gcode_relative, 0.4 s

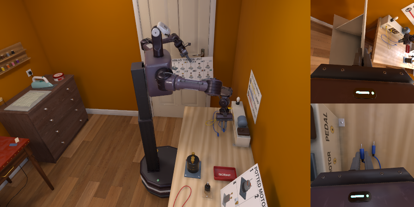R 474 -253 55, -5 -31 -95, -98 17 0, 10. L 366 478 302, 46 -49 -74, -12 -86 50, 3. Base. Camera 29 -1349 1095, -3 83 -56, 99 -4 -11

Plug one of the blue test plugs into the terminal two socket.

T1 G91 G1 X3.4 Y46.6 Z13.4 A-0.1 B0.3 C27.3 S0.0
T2 G91 G1 X0.0 Y0.2 Z-0.1 A0.0 B0.0 C0.0 S0.1
